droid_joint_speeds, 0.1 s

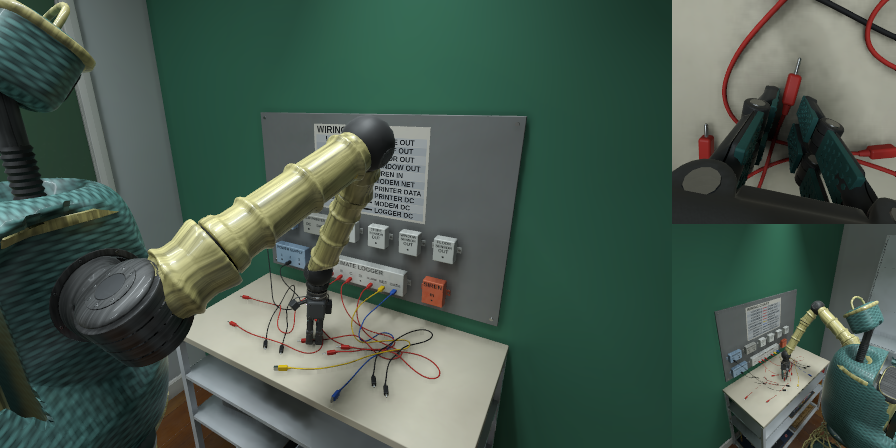R joints 117 18 25 112 -67 -28 -62, 634 -119 20, -5 8 -100, 82 57 0, 21. Torso joints 710. Camera -180 -747 766, 79 52 -34, 54 -84 -2

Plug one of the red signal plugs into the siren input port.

[0.00, -0.04, 0.00, 0.01, -0.01, 0.02, 0.04, 0.81, 0.000]
